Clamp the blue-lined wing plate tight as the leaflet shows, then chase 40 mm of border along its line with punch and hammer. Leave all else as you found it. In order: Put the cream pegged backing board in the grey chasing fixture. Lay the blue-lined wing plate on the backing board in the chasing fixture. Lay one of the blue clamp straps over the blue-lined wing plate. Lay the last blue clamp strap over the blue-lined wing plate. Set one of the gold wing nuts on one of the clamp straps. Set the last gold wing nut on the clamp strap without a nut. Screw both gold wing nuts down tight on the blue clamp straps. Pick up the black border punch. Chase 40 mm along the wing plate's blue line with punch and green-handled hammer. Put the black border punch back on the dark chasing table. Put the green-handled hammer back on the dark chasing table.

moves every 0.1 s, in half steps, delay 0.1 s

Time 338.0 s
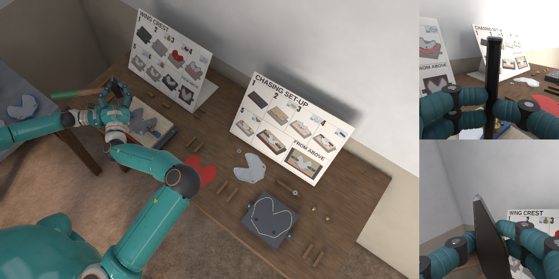C562 R416722418491494599597523510019t500482646i512514646m488521648e478698321 L413774423600502508508498400004t500512629i512491630m488491630e300749374

R619554493474534528500 L577482502463462522500
R615552486475534531500 L565502476460470531500
R607554474473534530500e529498464 L547522441458478541500e537422515
R605558464474534528500e527496464 L528538412459486550500e545406511
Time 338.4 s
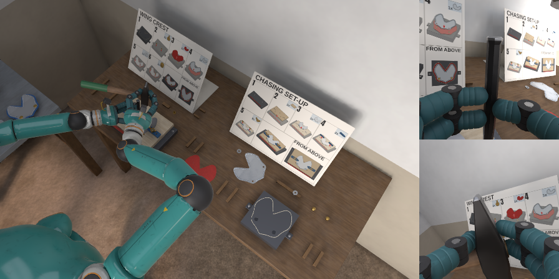C562 R441734416515514598589542481019t500482646i512514646m488521648e485699314 L428772422592525528535475410004t500512629i512491630m488491630e305741377

R601558456474536528500 L510546394461498555500e550388505
R598562448473536530500 L491546387465504555500e553384497
R592562442473536530500 L475538385470510555500
R585562433473536530500 L462532384475514552500
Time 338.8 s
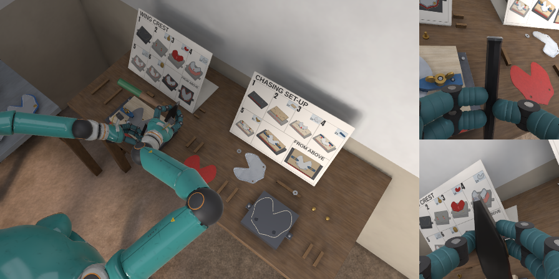C562 R464749406534539586569552449019t500482646i512514646m488521648e492698305 L428783398573566517548468418004t500512629i512491630m488491630e315719378

R575560424473536530500 L451522386478518549500
R571562418473536530500 L443518389478520549500
R563558411472536532500 L437514393481524548500e520472493
R555556404472536534500 L428514398483526549500
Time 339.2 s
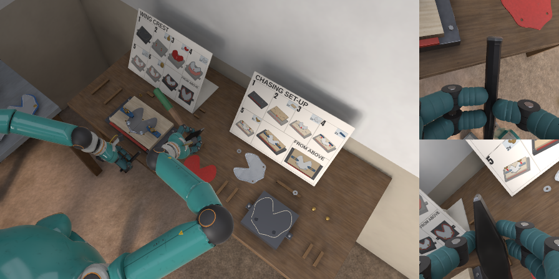C562 R481763388542564564539552424019t500482646i512514646m488521648e498700295 L416788373544590497549473417004t500512629i512491630m488491630e320708376

R545550397472538534500 L419512406485526548500
R535546391472538534500 L421510417487526544500
R523542387472538534500 L451506450492518527500
R517538382469540535500 L485502483496506509500
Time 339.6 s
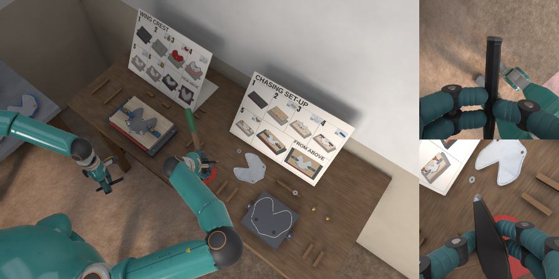C562 R491775364537585536502538408019t500482646i512514646m488521648e503701282 L398791353510598482541479411004t500512629i512491630m488491630e324704375

R505528379470540538500
R494518379469540539500
R481508379469540539500
R474500386472538538500
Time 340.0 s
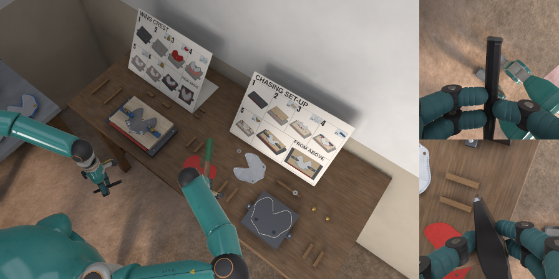C562 R491782337517598506466511407019t500482646i512514646m488521648e505702267 L397791353508598481540479411004t500512629i512491630m488491630e325704375

R482498431483524526500
R494498476
hold
hold
